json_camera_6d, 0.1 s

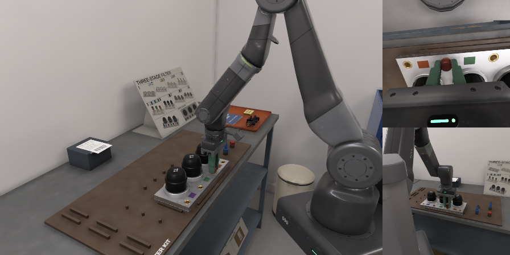R 78 139 944, 0 92 38, -49 33 -81, 20. Base. Camera 543, 0 -92 -38
{"arm": {"position": [0.078, 0.139, 0.944], "rotation": [0.872, 0.190, -0.452, -0.490, 0.333, -0.806], "gripper": 0.020}, "base": [0.000, 0.000, 0.000]}

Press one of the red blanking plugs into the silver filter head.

{"arm": {"position": [0.078, 0.147, 0.947], "rotation": [0.872, 0.187, -0.453, -0.490, 0.334, -0.805], "gripper": 0.010}, "base": [0.000, 0.000, 0.000]}
